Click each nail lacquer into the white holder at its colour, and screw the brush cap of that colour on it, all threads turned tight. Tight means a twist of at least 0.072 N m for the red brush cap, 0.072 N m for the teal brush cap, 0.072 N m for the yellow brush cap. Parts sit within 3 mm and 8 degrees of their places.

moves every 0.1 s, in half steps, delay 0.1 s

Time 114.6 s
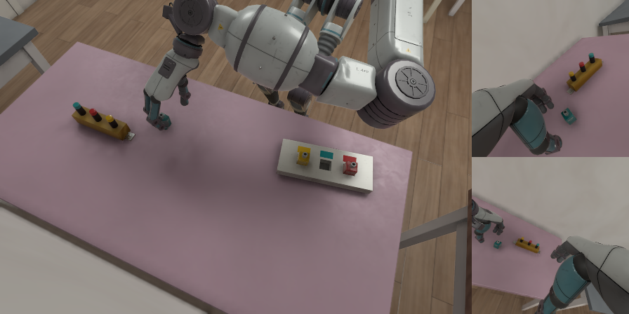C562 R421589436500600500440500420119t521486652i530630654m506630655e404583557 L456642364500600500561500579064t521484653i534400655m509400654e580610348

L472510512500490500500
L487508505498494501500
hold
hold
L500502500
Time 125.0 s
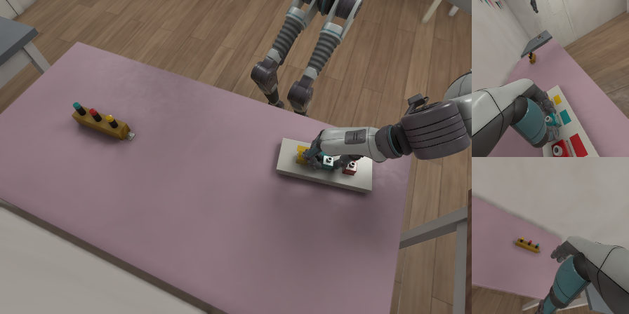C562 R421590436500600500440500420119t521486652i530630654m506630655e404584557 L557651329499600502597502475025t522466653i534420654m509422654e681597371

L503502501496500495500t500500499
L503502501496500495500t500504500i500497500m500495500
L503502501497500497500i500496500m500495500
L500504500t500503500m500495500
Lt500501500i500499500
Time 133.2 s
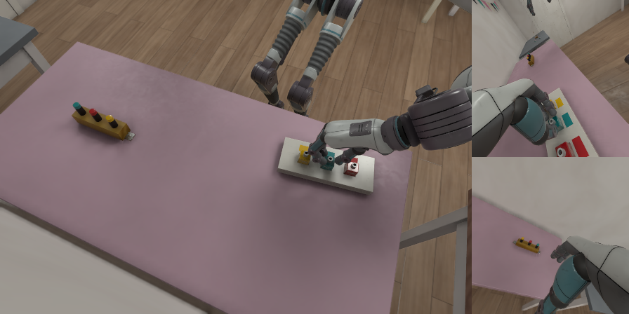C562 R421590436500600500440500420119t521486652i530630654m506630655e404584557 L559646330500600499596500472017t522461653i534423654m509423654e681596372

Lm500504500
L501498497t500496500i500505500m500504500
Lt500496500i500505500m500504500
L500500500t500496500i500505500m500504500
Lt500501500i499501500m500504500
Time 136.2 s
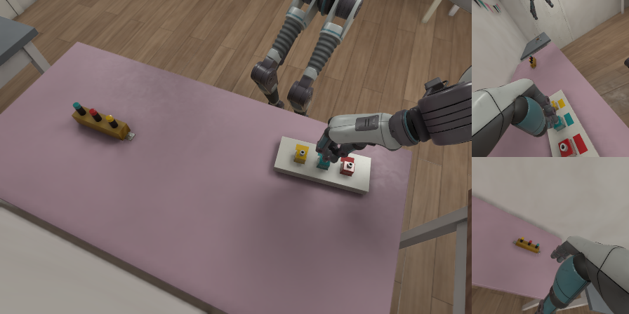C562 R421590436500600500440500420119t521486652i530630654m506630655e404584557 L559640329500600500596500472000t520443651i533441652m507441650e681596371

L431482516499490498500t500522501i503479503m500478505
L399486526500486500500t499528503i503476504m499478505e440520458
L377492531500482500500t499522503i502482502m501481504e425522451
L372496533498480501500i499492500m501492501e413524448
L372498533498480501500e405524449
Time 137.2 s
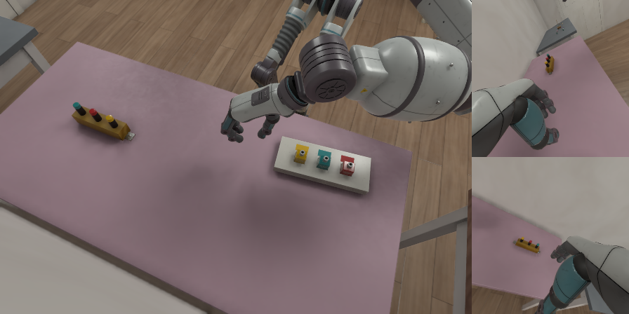C562 R421590436500600500440500420119t521486652i530630654m506630655e403584557 L505637343501600501600499500034t521469653i535415655m508415655e641605350

L372498533498480501500e377506476
L372498533499480503500e375504483
L371498532499482503500e373504490
L371500532498482501500e373502497
L372500533498480501500e370498504
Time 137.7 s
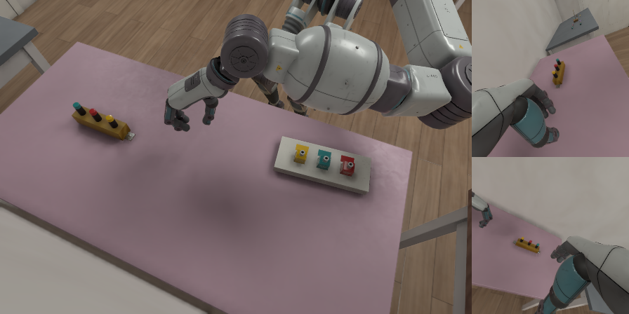C562 R421590436500600500440500420119t521486652i530630654m506630655e403584557 L471636351501600501599499517032t521468654i534416655m509416654e608607345

L372500533498480501500e368494511
L372498533499482503500e371494519
L371500532499482503500e372492527
L371498532498482501500e368486535
L371498532498480501500e371486542
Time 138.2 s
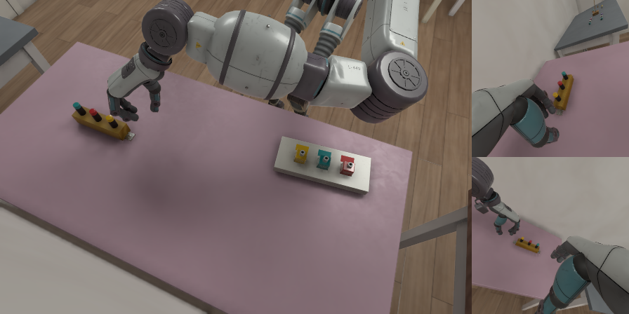C562 R421590436500600500440500420119t521486652i530630654m506630655e403584557 L437635360501600501594499534032t521468654i534416655m509416654e573605349

L372502533498480501500e374486552
L371498532496482501500e376486562
L383500529496482501500e387486564
L401506525499484503500e408488558
L426508518499488503500e430486547
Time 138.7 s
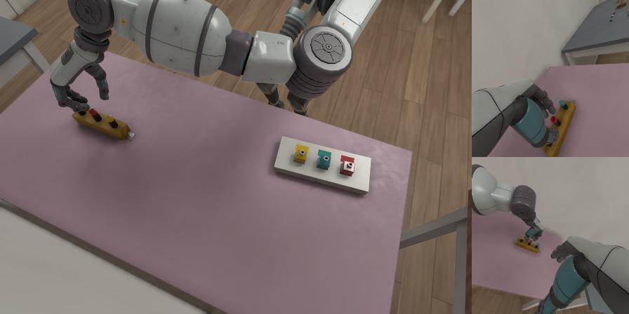C562 R421590436500600500440500420119t521486652i530630654m506630655e403584557 L404635369501600501587499549032t521468654i534416655m509416654e539601363

L451508511498492501500e455496535
L472508504e476502521
L489506500e492502507
L497504499
hold
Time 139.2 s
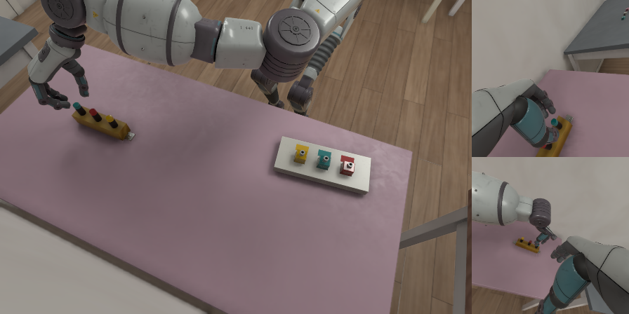C562 R421590436500600500440500420119t521486652i530630654m506630655e403584557 L392636372501600500584499555032t521468654i534416655m509416654e527599371

hold
hold
R500498500 L500502500
R500494500e498506494 Le503498501
R500486500e498506490 L500502500e503494501
R500480500e498502488 L500502500e503490503
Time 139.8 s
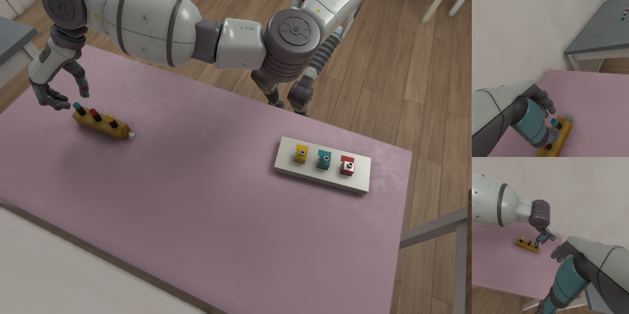C562 R421589436500600500440500420119t521486652i530630654m506630655e403584557 L392637371500600500584500555032t521468654i534416655m509416654e527599371

R503476501e498496488 Le504490505
R502470499e500488489 Le503484508
R500466500e500482489 Le503482508
R500462500e500480489 Le505482507
R500460500e500478489 Le505484507
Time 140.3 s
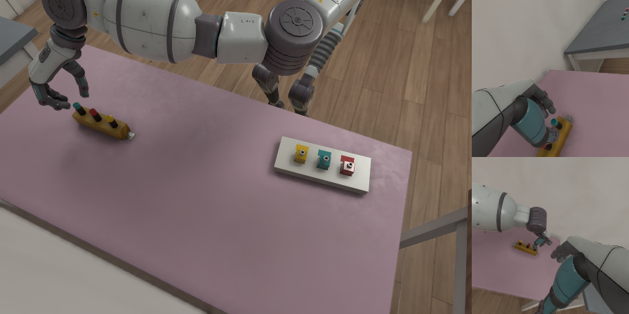C562 R421581437500600500440500420119t521486652i530630654m506630655e403582554 L392637371501600500584500555032t521468654i534416655m509416654e528595373

R500458500e500476487 L500502500e503482509
R500458500e501474491 Le503480509
R500458500e502470493 Le503478509
R500458500e502470493 Le503478509
R502462499e502470495 Le503476509
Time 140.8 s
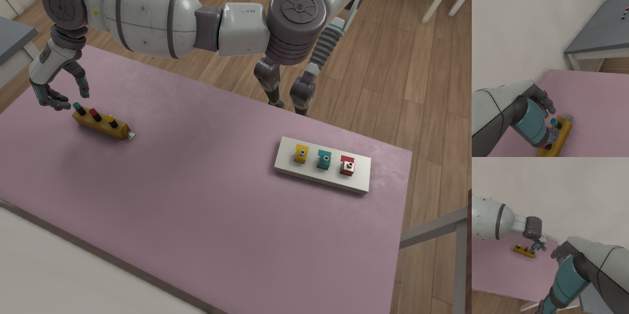C562 R421569437500600500440500420119t521486652i530630654m506630655e403575551 L392637371501600500584500555032t521468654i534416655m509416654e529590375

R500466500e503470497 L500500500e503476509
R500470500e503474497 Le502480510
R499474498e503480497 L500500500e501484508
R499480498e501486496 Le502488506
R499488498 L500498500
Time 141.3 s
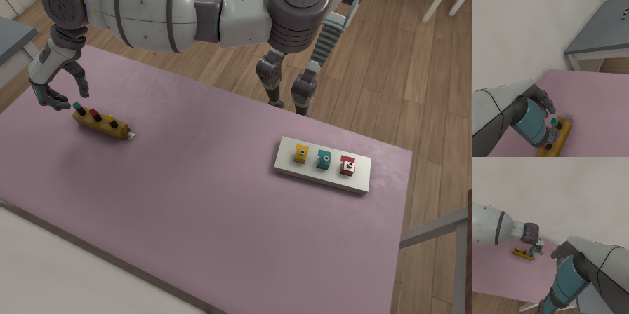C562 R421561437500600500440500420119t521486652i530630654m506630655e404568550 L392637371501600500584499555032t521468654i534416655m509416654e529584378

R500494500e501500496 Le501494502
Re501504496
R500498500
hold
hold
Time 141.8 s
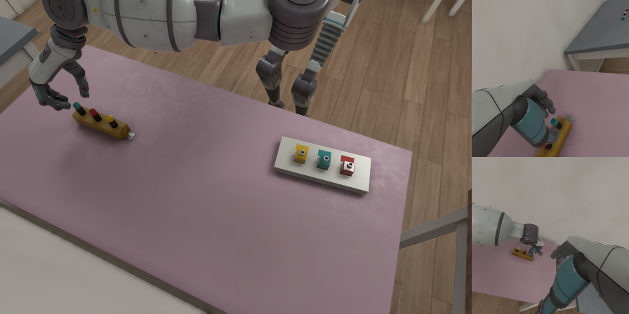C562 R421560436500600500440500420119t521486652i530630654m506630655e404568549 L392637371501600500584499555032t521468654i534416655m509416654e529583378

L500498500
L499506498t500496500i500503500m500503500
L496520495t500494500i500505500m500505500
L494532494499498503500t500494500i500505500m500505500
L496532495t500495500i500505500m500505500
L499524498500500500500t500495500i500505500m500505500
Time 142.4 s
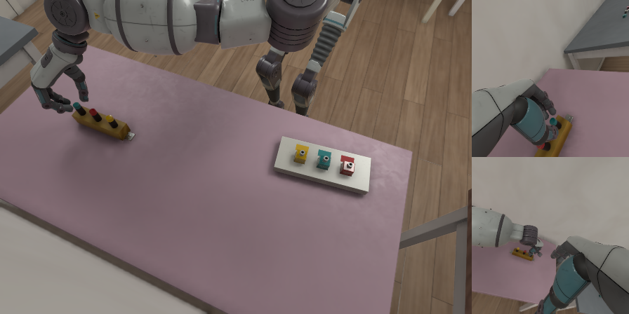C562 R421560436500600500440500420119t521486652i530630654m506630655e404568549 L391640371500600500583500555022t521463654i534421655m509420655e529585379

L500512500t500495500i500505500m500505500
L500506500t500495500i500506500m500505500
Lt500494500i500506500m500505500
Lt500497499i500502499m500501499
Lt501490496i499504498m499504498
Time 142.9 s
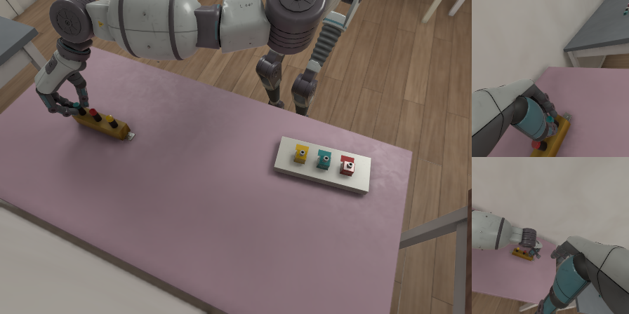C562 R421560437500600500440500420119t521486652i530630654m506630655e404568549 L391644370500600500583500555010t521457654i534428655m509427655e529587380

Lt502483494i498507497m499507496
Lt502481493i498509497m499509496
hold
hold
L500482500
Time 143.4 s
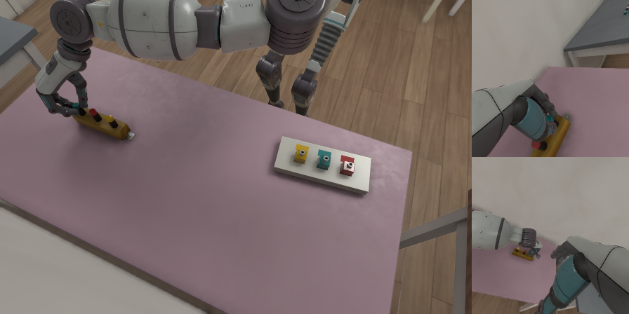C562 R421560436500600500440500420119t521486652i530630654m506630655e404568549 L391644370500600500583500555007t521455653i534428655m509427654e529587380

L500464500
L500436500500494500500e499464492
L508418499500486500500e500454487
L534406494500474500500e518452474
L565410485502462499500e537458461
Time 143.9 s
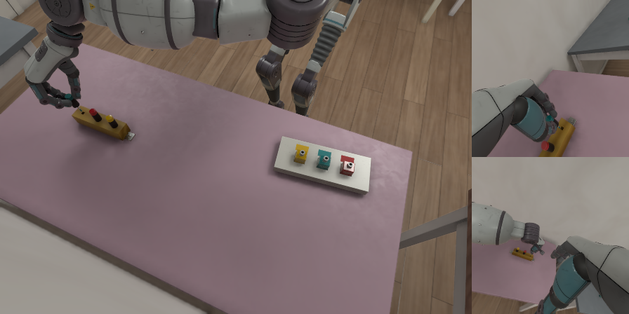C562 R421560436500600500440500420119t521486652i530630654m506630655e404568549 L391632370500600500581501559007t521455653i534428655m509427654e529581378

L597436474502456499500e558474449
L617472471501456497500e574494446
L626496467501456497500e579506448
L627506469501456497500e579512454
L627510469501454497500e578516461
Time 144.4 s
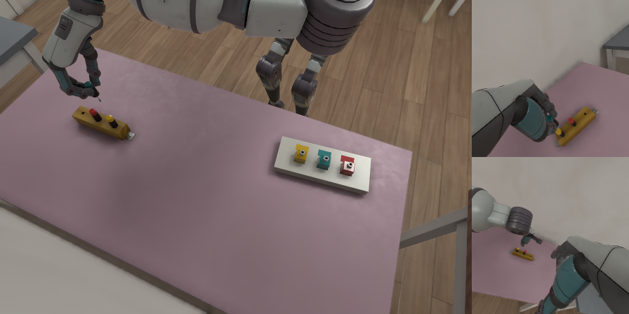C562 R421560436500600500440500420119t521486652i530630654m506630655e404568549 L417618364498600500553501585007t521455653i534428655m509427654e545576365

L627512469501454496500e575514467
L626512467501456496500e574512469
L627512469501456496500e575516473
L629512468503454497500e575502473
L627510469503454497500e578462470
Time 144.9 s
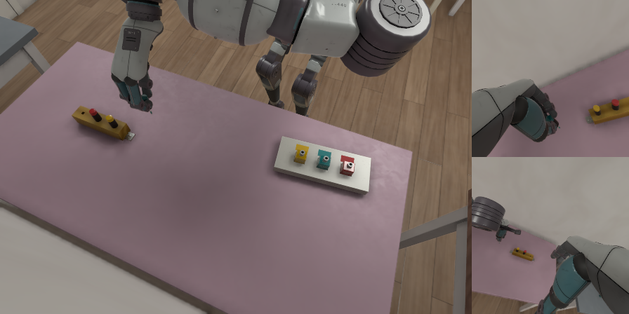C562 R421560436500600500440500420119t521486652i530630654m506630655e404568549 L450621356498600499515501599007t521455653i534428655m509427654e567580356

L627510469501456496500e582424468
L627508469501456496500e577400472
L629510468503454497500e575398479
L629510468503454497500e578398487
L626508467501454497500e573398495
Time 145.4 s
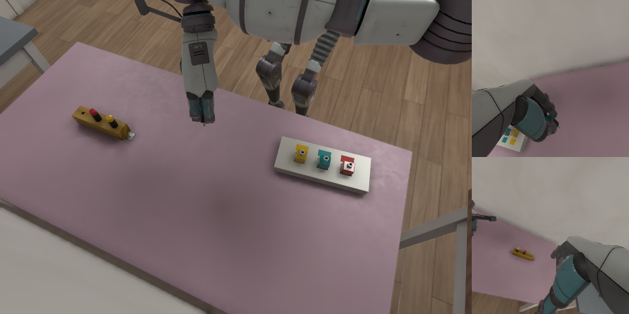C562 R421560437500600500440500420119t521486652i530630654m506630655e404568549 L484623348499600499474500597007t521455653i534428655m509427654e589563348

L627508469501454497500e575406501
L629510468503454497500i498510496e573424503
Re499500498 L628510467503454497500e579452506
L629514468503454497500e589488504
L628508467502454499500e594506507
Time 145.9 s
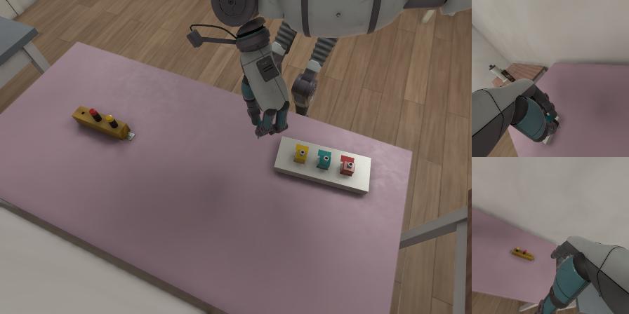C562 R421560437500600500440500420119t521486652i530630654m506630655e404568549 L517626340499600499437500578007t521455653i534428654m509427654e610542348

L629512468501456497500e599516509
L625512470501456497500e594520513
L607514472501462497500e579516514
L584516478501470497500e560512512
L548518487501480497500
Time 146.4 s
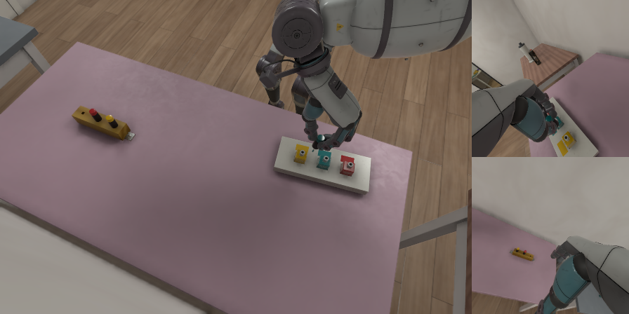C562 R421560436500600500440500420119t521486652i530630654m506630655e404567549 L549628332499600499412499548007t521455653i534428654m509427654e635545351

L521520494
L506516498
hold
hold
hold
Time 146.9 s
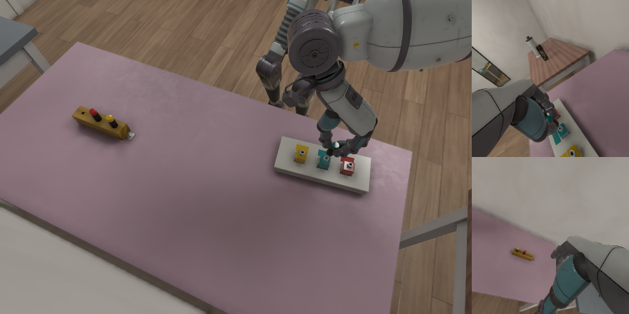C562 R421560436500600500440500420119t521486652i530630654m506630655e404567549 L556632330500600500408500540007t521455653i534428654m509427654e639548352

hold
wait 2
L499500503499498498500
L498498505498498494500
L495500504497500492500
L496506501t502484495
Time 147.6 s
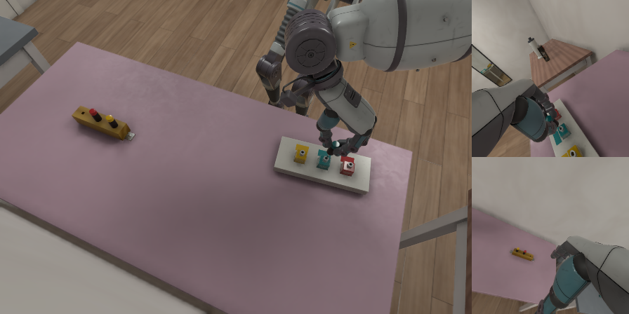C562 R421560436500600500440500420119t521486652i530630654m506630655e404567549 L556631331502600499408503540007t521455653i534428654m509427654e637547352

L500510500
L502512499
L500510500
L500510500
L500512500
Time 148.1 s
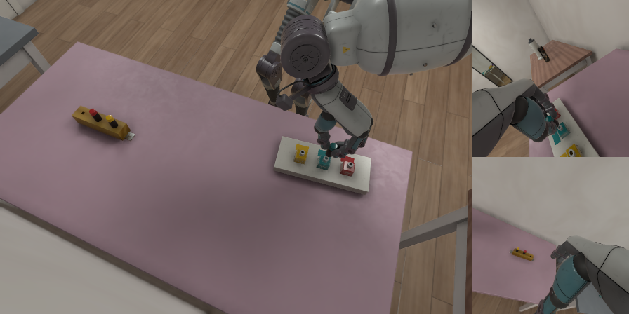C562 R421560436500600500440500420119t521486652i530630654m506630655e404567549 L556634331504600498408504540007t521455653i534428654m509428654e636548351

L500514500
L500512500
L500510500
L500512500
L500512500
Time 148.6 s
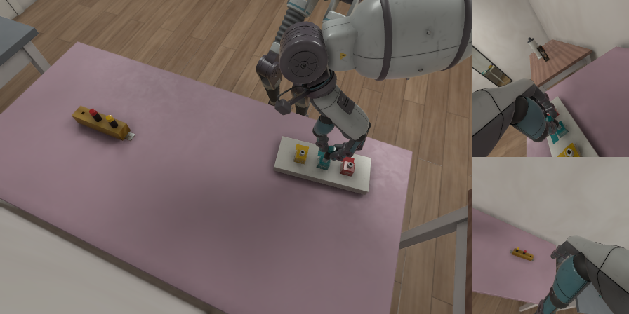C562 R421560436500600500440500420119t521486652i530630654m506630655e404567549 L556637331504600498408504540007t521455653i534428654m509428654e635550351

L500512500e496496499
Re499502498 L500510500e496496499
L498510501
L501514502
L498506501
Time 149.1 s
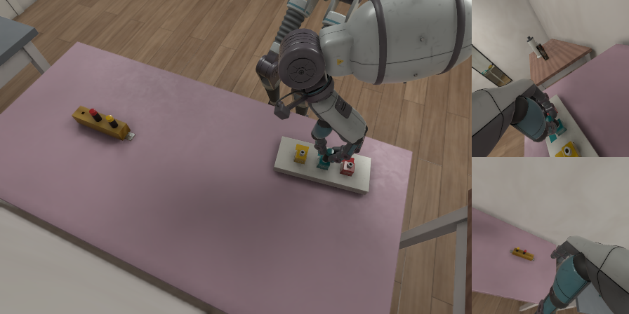C562 R421560436500600500440500420119t521486652i530630654m506630655e404568549 L556640331504600498408504540007t521455653i534428654m509428654e634550350

hold
L500502500
hold
hold
L500502500500512500500
L499502503500526500500
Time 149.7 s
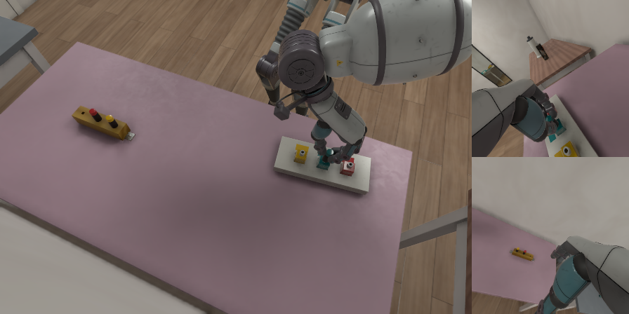C562 R421560436500600500440500420119t521486652i530630654m506630655e404568549 L556641331504600498409504541007t521455653i534428654m509428654e634551350

L499502503500546500500
L501502502500564500500e545490513
L501502504499582503500
L501502504499596503500e594494532
L504502505498602501500
